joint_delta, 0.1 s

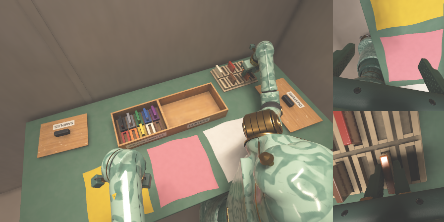R joints 156 147 -80 91 96 -143 46, 7 -733 49, 10 -22 -97, -91 -42 0, 17. L joints 133 4 -102 81 156 -105 105, 474 -32 256, 0 0 -100, 0 -100 0, 110. Torso joints 247. Base. Camera 356 78 870, 8 -54 -84, -99 -9 -4

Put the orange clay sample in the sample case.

R500500499500499501499497 B500500500
